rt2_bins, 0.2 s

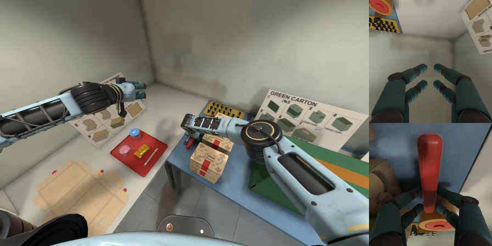R 583 -12 36, 35 -16 -92, 41 91 -1, 24, tips 18 -22 129, 19 19 129, -19 18 129, -19 -22 129. L 566 244 370, 89 -16 -42, 17 98 0, 12, tips 19 14 131, 19 -14 131, -19 -14 131, -19 14 131. Base. Head 6 49. Camera 132 10 668, 65 6 -75, 10 -100 0

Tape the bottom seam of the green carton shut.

0 128 128 128 128 128 128 169 128 126 129 128 131 129 128 131 129 128 126 129 128 128 128 128 128 128 228 128 128 128 128 128 128 128 128 128 128 128 128 128 128 128 128 128
